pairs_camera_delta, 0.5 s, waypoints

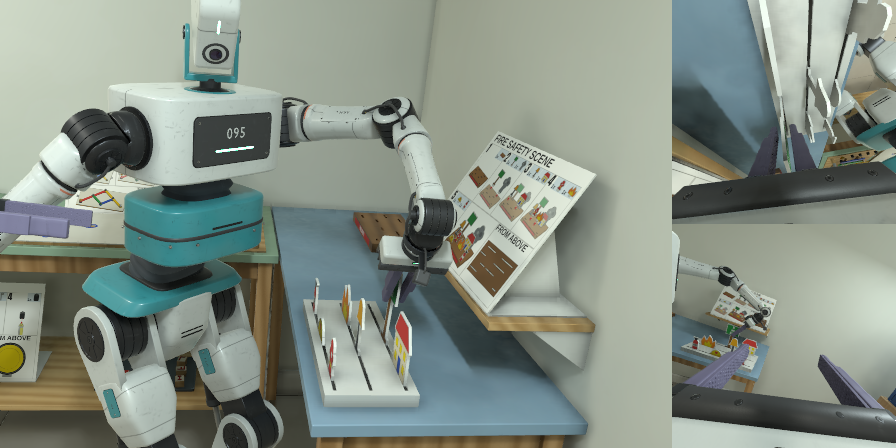R -361 -2 895, 98 12 16, 15 10 -98, 128. L 116 141 1306, -19 59 78, -98 -9 -17, 22. Base. Camera 639, 9 -95 -29

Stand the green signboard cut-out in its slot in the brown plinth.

R: rotation rx=+0.0 ry=+0.1 rz=+0.0 | L: position x=+1 y=-6 z=-2 rotation rx=-0.1 ry=+0.0 rz=+0.0 grip=-22 | base forward=+0 left=+0 turn_left=+0.0
